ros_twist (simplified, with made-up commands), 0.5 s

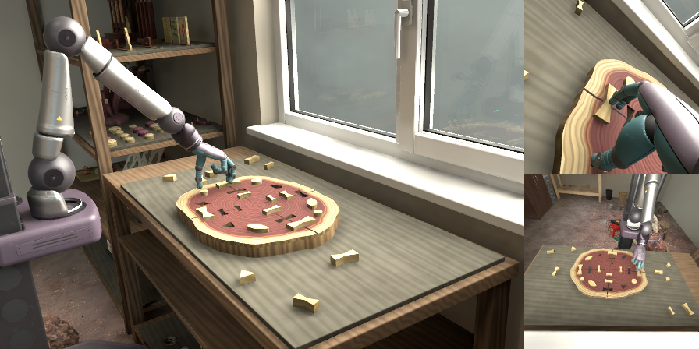R 506 -29 72, -2 -5 -100, 100 -10 -1, 79, tips 15 0 124, 23 93 125, 6 94 125, -10 40 66, -21 39 59. Base. Camera -97 -1412 582, 46 83 -31, 86 -50 -6

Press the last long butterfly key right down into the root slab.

twist: {linear: {x: 0.005, y: 0.008, z: 0.044}, angular: {x: 0.00, y: 0.00, z: 0.00}}
gripper: {position: 0.052}
thumb: {thumb_x: 0.000, thumb_y: 0.030, thumb_z: 0.000}
index: {index_x: 0.000, index_y: -0.028, index_z: 0.000}
middle: {middle_x: 0.000, middle_y: -0.031, middle_z: 0.000}
ring: {ring_x: 0.000, ring_y: 0.000, ring_z: 0.000}
little: {little_x: 0.000, little_y: 0.000, little_z: 0.000}
cmd_vel: {linear: {x: 0.000, y: 0.000}, angular: {z: 0.000}}
